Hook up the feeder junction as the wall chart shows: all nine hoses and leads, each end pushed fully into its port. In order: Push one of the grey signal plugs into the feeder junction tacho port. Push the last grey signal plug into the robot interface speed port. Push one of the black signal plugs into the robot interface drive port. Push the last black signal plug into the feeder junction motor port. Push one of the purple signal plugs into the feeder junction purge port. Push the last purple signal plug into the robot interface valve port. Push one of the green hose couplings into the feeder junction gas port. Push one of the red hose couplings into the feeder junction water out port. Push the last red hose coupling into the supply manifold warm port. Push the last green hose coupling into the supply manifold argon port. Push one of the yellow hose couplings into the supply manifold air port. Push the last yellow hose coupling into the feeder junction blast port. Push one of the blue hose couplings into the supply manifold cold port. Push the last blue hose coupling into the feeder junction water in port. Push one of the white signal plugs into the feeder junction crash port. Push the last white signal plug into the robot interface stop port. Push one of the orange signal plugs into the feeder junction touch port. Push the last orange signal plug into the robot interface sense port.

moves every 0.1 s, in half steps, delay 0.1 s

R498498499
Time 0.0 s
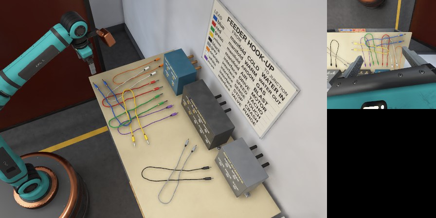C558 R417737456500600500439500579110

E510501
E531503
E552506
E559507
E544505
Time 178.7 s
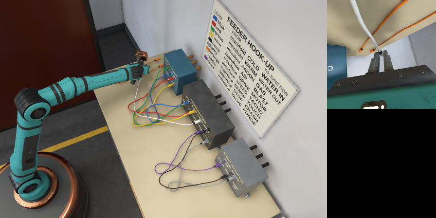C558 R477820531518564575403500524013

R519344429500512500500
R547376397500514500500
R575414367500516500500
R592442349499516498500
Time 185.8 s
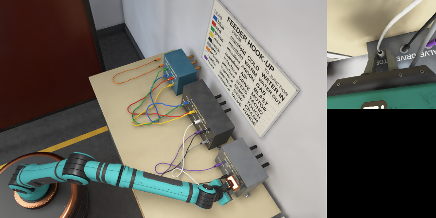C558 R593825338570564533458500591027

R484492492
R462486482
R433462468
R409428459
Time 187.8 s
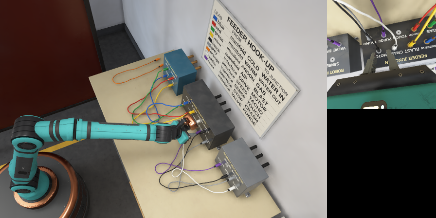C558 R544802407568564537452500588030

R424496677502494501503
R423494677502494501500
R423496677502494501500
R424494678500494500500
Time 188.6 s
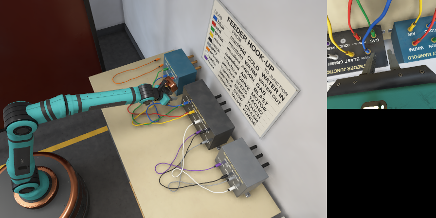C558 R522801462565564541447500585033

R424496677
R424494677502494501500
R424494677
R424494678503494499500
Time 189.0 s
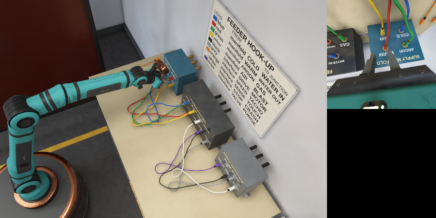C558 R510801490564565542445500583033

R423500677
R425506676500496500500
R430528663500496500500
R440564641500496500500
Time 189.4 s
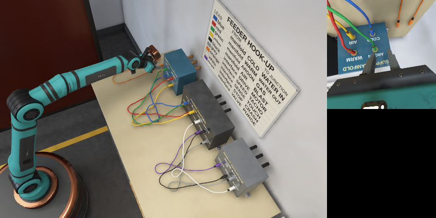C558 R499802517563564543443500582033

R453588606
R470594567
R483574535
R492544514
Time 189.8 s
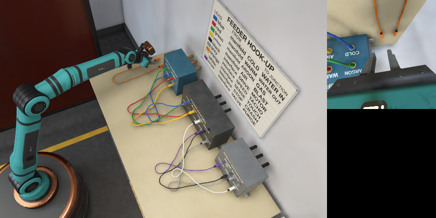C558 R492814534563564544442501582033

hold
R497504500500498500500
hold
hold
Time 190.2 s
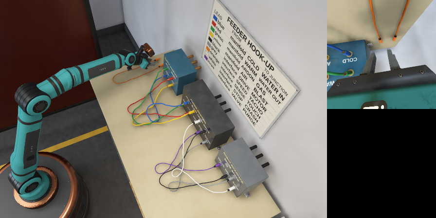C558 R492818535562564545442500581033

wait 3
R500496497
R501498496
R502498494
hold
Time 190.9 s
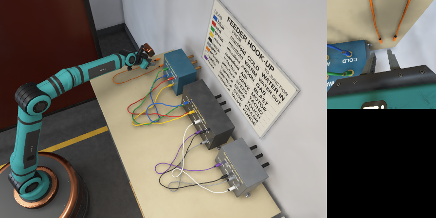C558 R492819535562564545441500581033

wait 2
R498496499
hold
R500498500500500500497
R515508511
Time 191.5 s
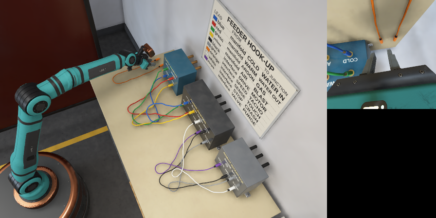C558 R492819535562564545441500581033

R534522525500500500497
R557540541
R571556552
R568564546
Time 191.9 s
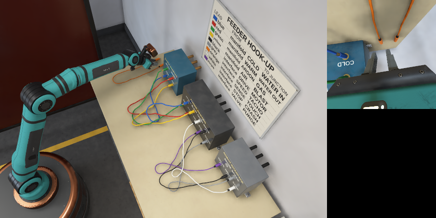C558 R497823539562565545441501581026

R555568537
R532558521
R513546509
R503528502
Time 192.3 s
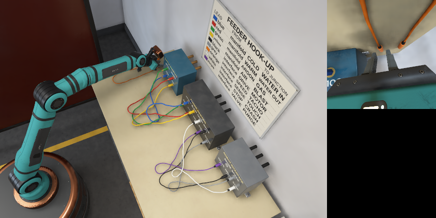C558 R506833545562565545441500581026

hold
hold
hold
hold
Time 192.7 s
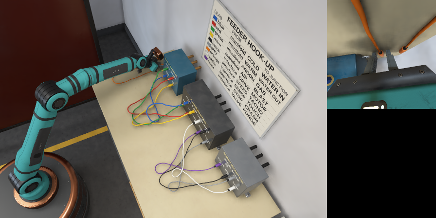C558 R506836545562564545441500581026

R500496497500500500474
hold
hold
hold
hold
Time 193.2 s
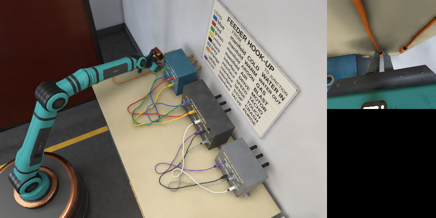C558 R506836545562564545441501581012

hold
R495470496
R489440492
R472400477
R451374462502502501500
R426364442502504501500
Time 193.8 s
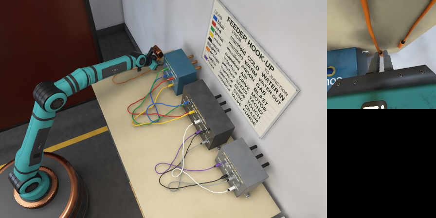C558 R505830544562564545441501581012

R406366425
R401376405500506500500
R413388387
R457410365500506500500
